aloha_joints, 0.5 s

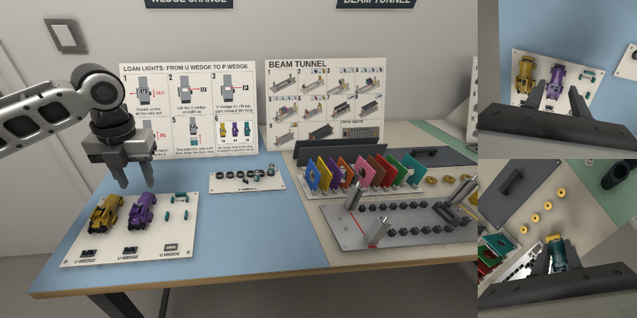R joints 96 85 -81 64 -99 90 9, 392 -664 136, 20 -12 -97, -51 -86 1, 28. L joints 83 39 -73 95 83 -102 53, 481 179 92, 4 2 -100, -2 -100 -2, 46. Torso joints 371. Base. Camera 127 -10 399, 80 -9 -59, -11 -99 0
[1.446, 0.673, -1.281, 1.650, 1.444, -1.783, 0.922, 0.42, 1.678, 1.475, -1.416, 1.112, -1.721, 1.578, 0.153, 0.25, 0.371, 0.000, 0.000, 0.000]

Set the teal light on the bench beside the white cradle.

[1.446, 0.673, -1.281, 1.650, 1.444, -1.782, 0.922, 0.42, 1.623, 1.542, -1.383, 1.610, -1.670, 1.614, 0.487, 0.00, 0.371, 0.000, 0.000, 0.000]
